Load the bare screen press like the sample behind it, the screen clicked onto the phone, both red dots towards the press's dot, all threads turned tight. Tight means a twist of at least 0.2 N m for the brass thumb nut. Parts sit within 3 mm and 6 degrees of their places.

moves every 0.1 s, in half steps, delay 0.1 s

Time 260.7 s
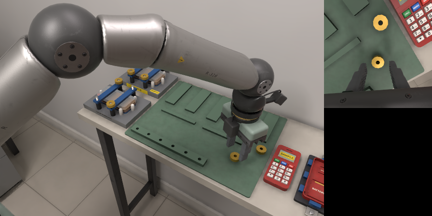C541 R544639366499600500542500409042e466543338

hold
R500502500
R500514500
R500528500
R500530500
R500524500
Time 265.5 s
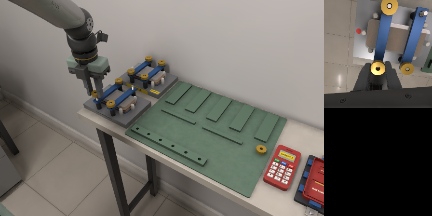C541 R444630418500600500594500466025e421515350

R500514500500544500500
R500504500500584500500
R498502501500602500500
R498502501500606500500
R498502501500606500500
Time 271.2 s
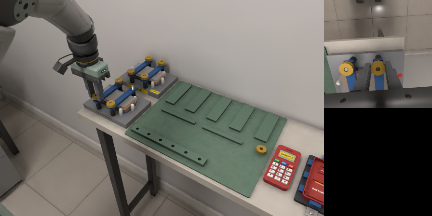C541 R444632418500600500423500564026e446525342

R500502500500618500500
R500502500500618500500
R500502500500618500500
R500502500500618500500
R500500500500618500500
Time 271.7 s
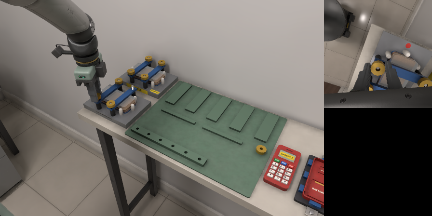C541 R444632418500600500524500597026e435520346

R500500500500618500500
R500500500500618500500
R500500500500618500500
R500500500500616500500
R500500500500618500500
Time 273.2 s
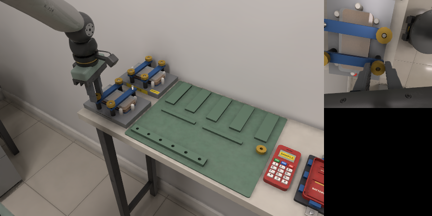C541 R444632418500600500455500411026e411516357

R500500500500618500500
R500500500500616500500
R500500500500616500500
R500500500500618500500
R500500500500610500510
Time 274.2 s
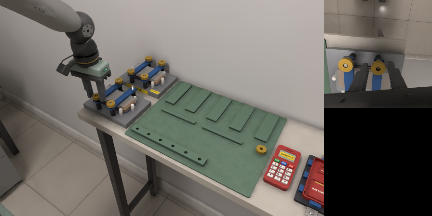C541 R444632418500600500409500541036e400518362

R500500500500406500500
R502498499500386500500
R500500500500382500500
R500500500500382500500
R500500500500382500500
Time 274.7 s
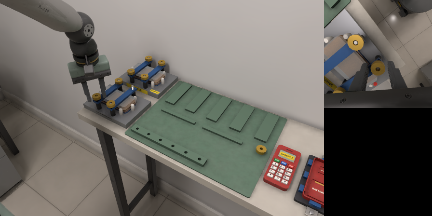C541 R444633418500600500412500452036e406517360

R500500500500382500500
R500500500500382500500
R500500500500384500500
R500500500500384500500
R500500500498382501500e533502484
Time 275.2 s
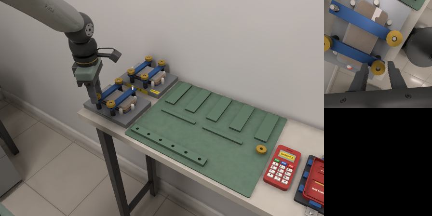C541 R444632418500600500505500400036e413516356

R500500500498382501500
R502500499500382500500
R500500500500382500500
R500500500500382500500
R500500500500382500500
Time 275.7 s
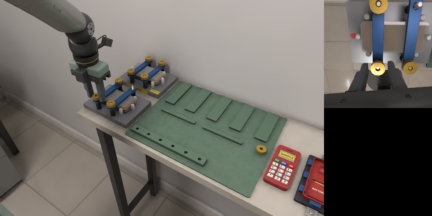C541 R444632418500600500592500461036e421517352

R499500498500384500500
R500502500500384500500
R500500500500382500500
R500500500500382500500
R500500500500382500500
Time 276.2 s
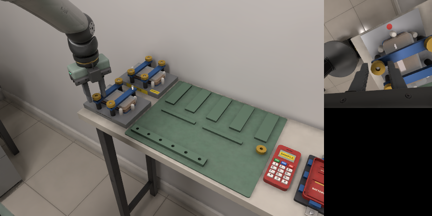C541 R444632418500600500575500566036e428518349

R500500500500382500500
R500500500500384500500e541514486
R500502500500384500500
R500500500500382500500
R498500501500382500500
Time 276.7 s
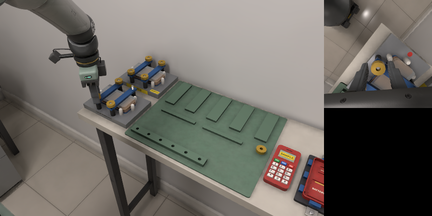C541 R444633418500600500473500596036e438521345

R500500500500382500500
R502500499500390500464
R500500500500432500500
hold
hold
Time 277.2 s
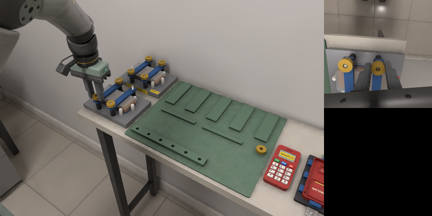C541 R444632418500600500409500542025e448526342

hold
hold
R500502500500550500500
R500502500500598500500
R500502500500616500500
R500502500500618500500
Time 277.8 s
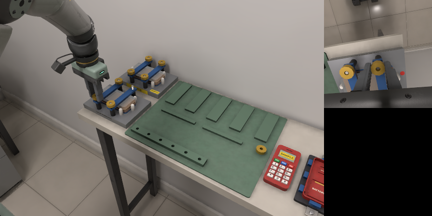C541 R444632418500600500430500572024e444524343

R500502500500618500500
R500502500500618500500
R500502500500618500500
R500502500500618500500
R500502500500618500500
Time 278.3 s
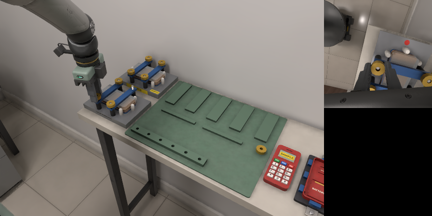C541 R444632418500600500534500594024e433519347

R500502500500618500500
R500502500500618500500
R500502500500618500500
R500502500500618500500
R500502500500618500500
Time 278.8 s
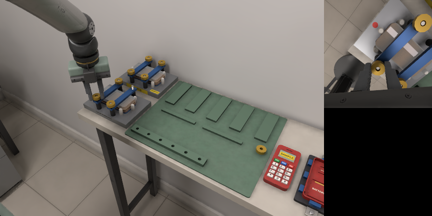C541 R444633418500600500600500509024e424517351

R500502500500616500500
R500502500500616500500
R500502500500618500500e480498509
R500502500500618500500
R500502500500618500500
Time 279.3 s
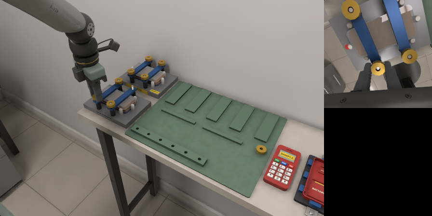C541 R444633418500600500552500415024e417516354

R500502500500618500500
R500502500500618500500
R500502500500618500500
R500500500500618500500
R500500500500618500500
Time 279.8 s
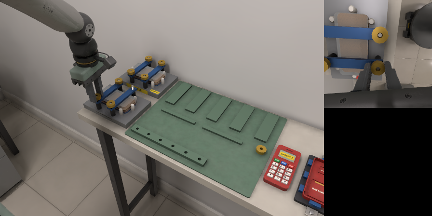C541 R444633418500600500446500416024e410516357

R500500500500618500500
R500500500500618500500
R500500500500618500500
R500500500500608500512
R500500500500566500500
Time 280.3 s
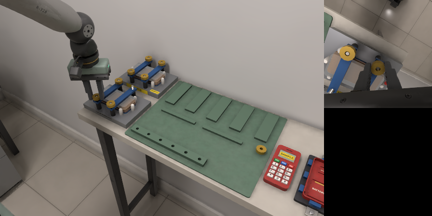C541 R444633418500600500401500513024e402518362

R500500500500524500500
hold
R500500500500490500500
R500500500500448500500
R500500500500406500500
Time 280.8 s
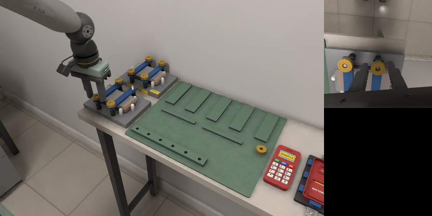C541 R444633418500600500408500540036e400518363

R500500500500386500500
R500500500500382500500
R500500500500382500500
R500500500500382500500
R500500500500382500500e533498484
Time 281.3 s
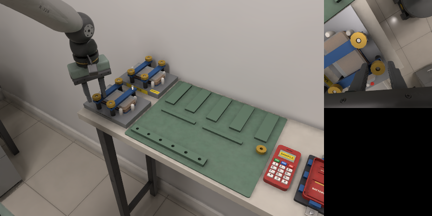C541 R444633418500600500418500443036e407517359

R502500499500384500500
R502500499500384500500
R498500501500382500500
R498500501500382500500
R500500500500382500500
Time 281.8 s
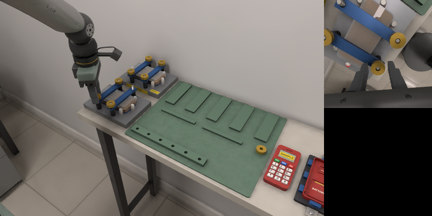C541 R444633418500600500516500401036e415516355

R500502500500382500500
R500502500500384500500
R500500500500382500500
R500500500499382498500
R500500500499384498500
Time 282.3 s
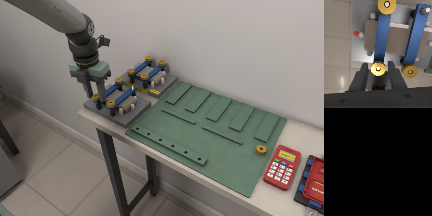C541 R444633418500600501596500472036e422517352

R500500500498382501500
R502500499498382501500
R500500500500384500500e537508483
R498500501500384500500
R502500499500382500500
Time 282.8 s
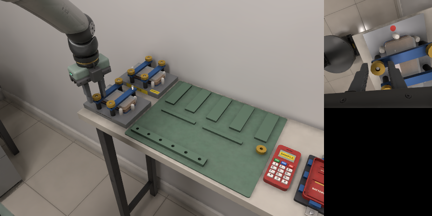C541 R444633418500600500567500574036e430519348

R500500500500382500500
R500500500500382500500
R500502500500382500500
R500502500500384500500
R499500498500384500500
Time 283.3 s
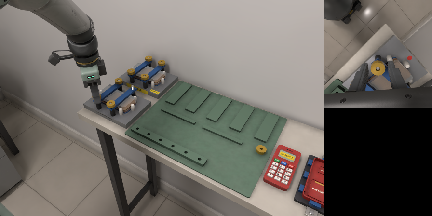C541 R444633418500600500462500592036e440522344

R500500500500390500464
R500500500500432500500
R500500500500476500500
R500500500
hold
